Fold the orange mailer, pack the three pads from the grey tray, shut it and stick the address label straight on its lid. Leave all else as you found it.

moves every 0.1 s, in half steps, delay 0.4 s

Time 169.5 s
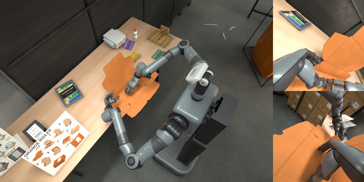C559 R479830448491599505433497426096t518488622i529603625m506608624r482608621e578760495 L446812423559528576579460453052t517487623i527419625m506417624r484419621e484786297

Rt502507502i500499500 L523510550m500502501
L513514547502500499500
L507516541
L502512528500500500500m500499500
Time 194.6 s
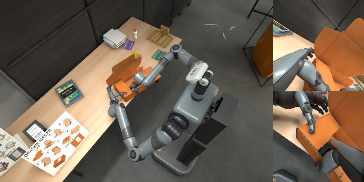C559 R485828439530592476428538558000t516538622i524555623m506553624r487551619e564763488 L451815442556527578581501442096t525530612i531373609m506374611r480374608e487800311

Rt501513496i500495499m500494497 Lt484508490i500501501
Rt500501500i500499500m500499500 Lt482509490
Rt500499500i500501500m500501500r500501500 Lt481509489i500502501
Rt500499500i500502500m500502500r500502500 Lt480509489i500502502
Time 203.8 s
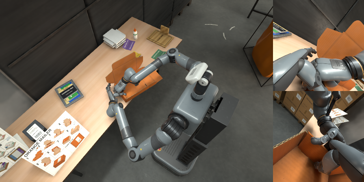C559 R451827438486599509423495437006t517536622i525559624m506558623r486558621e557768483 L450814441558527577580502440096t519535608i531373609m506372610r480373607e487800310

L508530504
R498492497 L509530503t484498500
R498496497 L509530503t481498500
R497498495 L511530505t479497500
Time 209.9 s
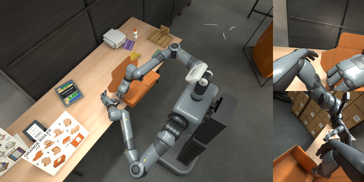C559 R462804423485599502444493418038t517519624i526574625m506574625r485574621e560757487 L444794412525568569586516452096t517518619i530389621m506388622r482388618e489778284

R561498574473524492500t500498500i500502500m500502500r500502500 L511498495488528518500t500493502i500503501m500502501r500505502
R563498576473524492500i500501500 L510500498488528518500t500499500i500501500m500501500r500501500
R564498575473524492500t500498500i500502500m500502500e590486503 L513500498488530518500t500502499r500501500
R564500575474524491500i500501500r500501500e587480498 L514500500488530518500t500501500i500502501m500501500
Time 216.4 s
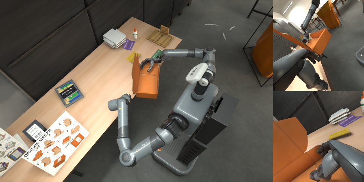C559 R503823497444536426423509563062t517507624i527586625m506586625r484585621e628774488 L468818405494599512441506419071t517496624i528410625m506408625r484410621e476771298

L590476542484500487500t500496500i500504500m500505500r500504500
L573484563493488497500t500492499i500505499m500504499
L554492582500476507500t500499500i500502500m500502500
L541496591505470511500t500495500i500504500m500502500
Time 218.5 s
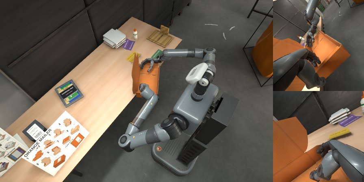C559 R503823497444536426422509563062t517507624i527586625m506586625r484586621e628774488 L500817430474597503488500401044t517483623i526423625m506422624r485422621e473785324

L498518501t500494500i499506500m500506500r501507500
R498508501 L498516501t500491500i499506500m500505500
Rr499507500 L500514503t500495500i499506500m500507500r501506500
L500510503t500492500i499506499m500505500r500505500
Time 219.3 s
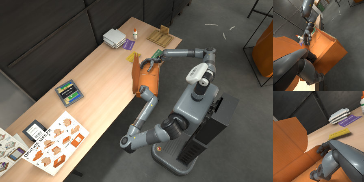C559 R503823497444536426423509563062t517507624i527586625m506586625r484586622e628774488 L500824431474597503488500401020t517471623i525435625m506434624r486434621e474788323

Rr499508499 Lt500496500m500505500r500505500
Lt500499500i500503500m500501500r500501500
L498502501t501492497i499507498m500501498r500502499
Lt501485495i499511497m500503498r500503499
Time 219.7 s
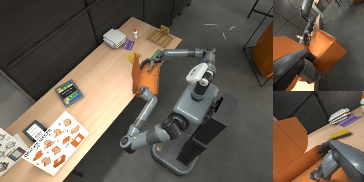C559 R503823497444536426423509563062t517507624i527586625m506586625r484586621e628774488 L500825431474597503488500401008t517466624i524442625m506441625r486441621e475789322

Lt502481492i499512495m500505497
Lt502482493i499511496m500505498r500503499
Li499511496r500504499
Rr499507500
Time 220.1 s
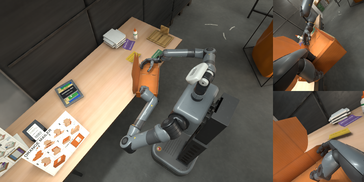C559 R503823497444536425422509563062t517507624i527586625m506586625r484586621e628774488 L500825431474597503488500401006t517465623i524443625m506442624r486443621e475789322

hold
L497502502r500504498
Rr499507501
hold
L497502502
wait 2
R501498504
R500488507
R501480509
R502478506r500497499 L497500500
R502486503r501494499 L483498497500504500500
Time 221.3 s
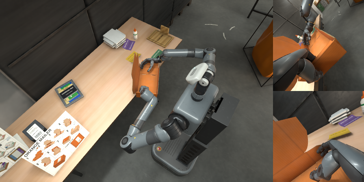C559 R503823497444536426423509563062t517507624i527586625m506586625r484586621e628774488 L500825431474597503488500401004t517464623i524444625m506443624r487443621e475789322

L467498494500510500500
Rr500497500 L454500493500516500500
L449500494500518500500
L448500492500516500500
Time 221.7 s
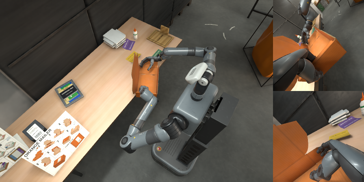C559 R504819499444536425423510563062t517507624i527586625m506586625r483591621e629772489 L499825431474597503487500401004t517464623i524444625m506443624r487444621e475789322

L449498494500516500500
L448498492500516500500
L449498494500516500500
L449498494501516502500
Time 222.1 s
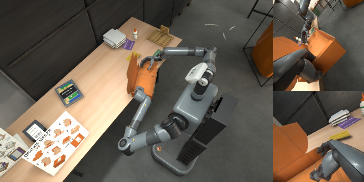C559 R504819499444536425423510563062t517507624i527586625m506586625r484587621e629771489 L490825430475597506476500403004t517464623i524444625m506443624r487444621e473782317

L448498492501518502500
L450498491500518500500
L451498493500516500500
L449498494500516500500
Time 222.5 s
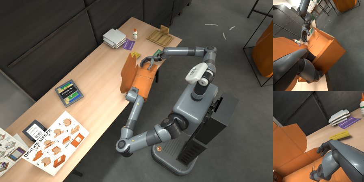C559 R504819499444536425423510563062t517507624i527586625m506586625r484587621e629772489 L480825429476597508465499406004t517464623i524443625m506443624r487444621e470775314

L449498494500516500500
L449498494500516500500
L451498493500516500500e494486509
L458500493500514500500e495492511
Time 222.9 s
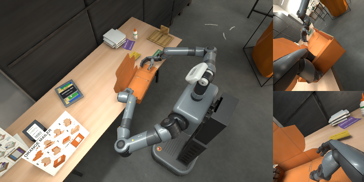C559 R504819499444536425423510563062t517507624i527586625m506586625r484587621e629772489 L469825427477597512453500412004t517464623i524443625m506443624r487444621e469769312

L468500496501512502500e497498509
L483498497e497498507
L494498499
hold
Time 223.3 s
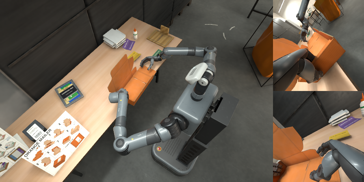C559 R504819499444536425423510563062t517507624i527586625m506586625r484587621e629771489 L459825426479597515442500418004t517464623i524443625m506443624r487444621e468765314

hold
hold
hold
R503498498 L500500497
hold
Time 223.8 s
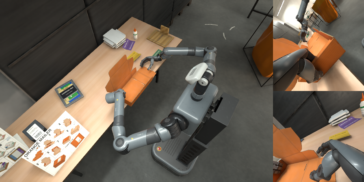C559 R504819499444536425423510563062t517507624i527586625m506586625r484587621e629772489 L454825426480597516438500422004t517464623i524443625m506443624r487444621e467765315

hold
R499500498
hold
Lt503479492i499514494
L503500500500504500500t504474489i499517493m500506498
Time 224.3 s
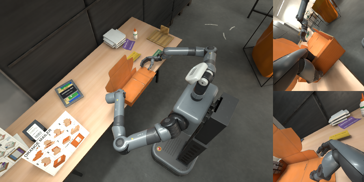C559 R504818499444536425423510563062t517507624i527586625m506586625r484587621e629771489 L454825425480597516438500422004t517464623i524443625m506443624r487444621e467765315

L506498501500508500500r500504498
L506498501500508500500t504473488i499518492
L503500500500506500500t503480492i499514494m500505498r500503499
Lt501493498i500505498m500501499r500501500
L500500500498502501500t500501500i500499500m500499500r500499500
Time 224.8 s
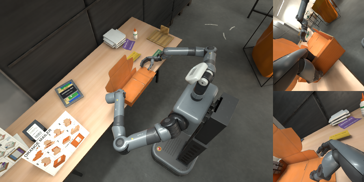C559 R504818499444536425423510563062t517507624i527586625m506586625r484587621e629771489 L455825425480597516437500422004t517464623i524443625m506443624r487444621e467765315

Lt500501500i500499500m500498500r500498500
L502498499t500502500i500499500m500498500r500497500
Lt500502500i500498500m500497500r500497500
Lt499505500i501494500m500495500r499493500
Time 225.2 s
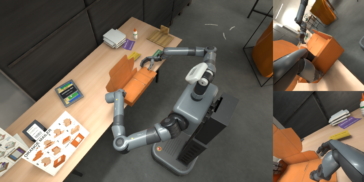C559 R504819499444536425423510563062t517507624i527586625m506586625r484587621e629771489 L455825426481597517434500425004t518464623i524443625m506444624r487445620e467765316

Lt499512499i501487499m500489500r499491500
Lt499512499i501488498r499490500
Lt499510499i501491498r499492501
Lt500502501i500495499
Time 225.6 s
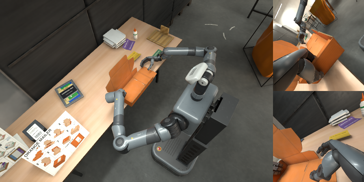C559 R504819499444536425423510563062t517507624i527586625m506586625r484587621e629771489 L455825425481597517433500425011t518467624i525439625m506441624r486442620e467765316

Lt500498501i500498500
Li500501500
Li500504501
Lt500499500i500505501
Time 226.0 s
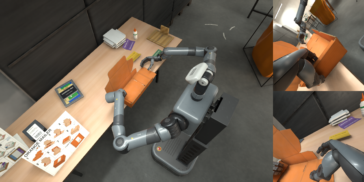C559 R504818499444536425423510563062t517507624i527586625m506586625r484587621e629771489 L455825425481597517433500425035t517479623i526426624m506430624r485431621e467765316

Li500505501
Lt500496499i500499500r500503500
Lt501491498i500501499m500502499
Lt500496499i500499499m500501500
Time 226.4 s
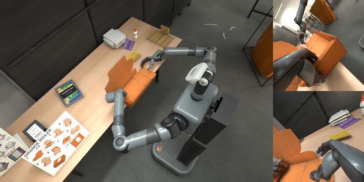C559 R504818499444536425423510563062t517507624i527586625m506586625r484587621e629771489 L455825425481597517433500425034t517478624i526425624m506429624r485429621e467765316

Li500501500
L500496500
L502482499i500501500
L503462498t500501500i500500499r500499500
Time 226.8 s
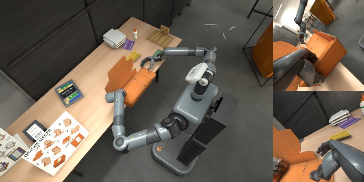C559 R504818499444536425423510563062t517507624i527586625m506586625r484587621e629771489 L455825425481597517433500425031t517476623i526426625m506430624r485431621e467765316

L507438495i500499500m500499500r500498500
L512422496500500497500t501500500i500500501m500500499r500499500
L519430506498496494500t501500500i500499500m500499499r500499500
L531452520495492489500t500503500i500498500m500496500r500496500
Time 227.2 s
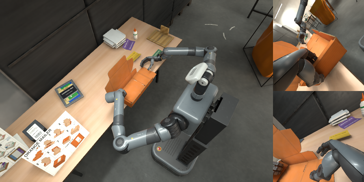C559 R504819499444536425423510563062t517507624i527586625m506586625r484587621e629771489 L455823425481597517433500425030t517475623i526426625m506430624r486432621e467765315

L540478533490488482500t499510501i501491500m500490501r499489500
L544496542488484479500t499505500i500496500m500496501r499494500e489498544
L543506541486484480500t500508500i501494500m500493500r499492500
L541508537490486482500i500499500m500498500r500498500
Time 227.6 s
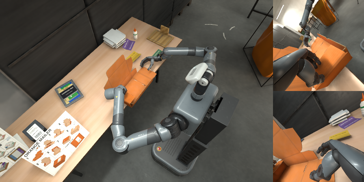C559 R504818499444536425423510563062t517507624i527586625m506586625r484587621e629771489 L458809425482597516434501425031t517476623i526425625m506430624r485431621e467759314

L533516530493488486500t501509500i501493500m500493500r499493500
L519526521496492491500t501505500i500498500m500498500r500498500
L511534512t502509500i501493500m500493500r499493500
L503544505498500497500t502507500i500497500m500497500r500498500
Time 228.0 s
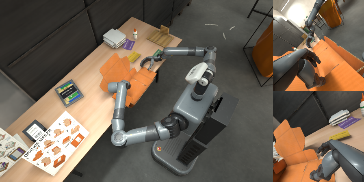C559 R504818499444536425423510563062t517507624i527586625m506586625r484587621e629771489 L467807432494600506443502418046t516484623i527419625m506423624r485422621e465759323

L496552498t503514500i501492500m500492500r499493500
R494500499 L493560493t503514501i500499500m500499500r500499500
R481502501497498502500 L490564490502502499500t502521500i501494500m500494500r499494500
R466506504495494503500 L487578485t501518500i500499500m500499500r500499500
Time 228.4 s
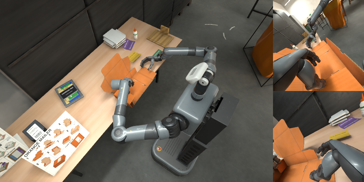C559 R504818499444536425423510563062t517507624i527586625m506586625r484587621e629771489 L472809438500600502448502415056t515489623i527415625m506418624r484417621e464761329

R460510509494494502500 L485596481t500525498i501494500m500493500r499493500
R498506501500504497500 L487508502500500497500t500518499i500504500m500502500r500502499 B500500500
R509504499504506495500 Li499506500
L488502504
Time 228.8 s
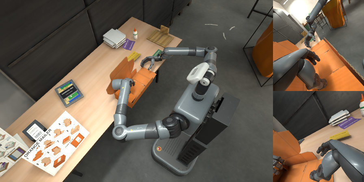C559 R504818499444535425422509562062t517507624i527586625m506586625r484587621e628773489 L474813440499600501447500415063t518490623i528409625m506412624r484412621e464763331

Lt499495500
Lt499492501
L499504498t500489501
R498502501 L498504501t501489501
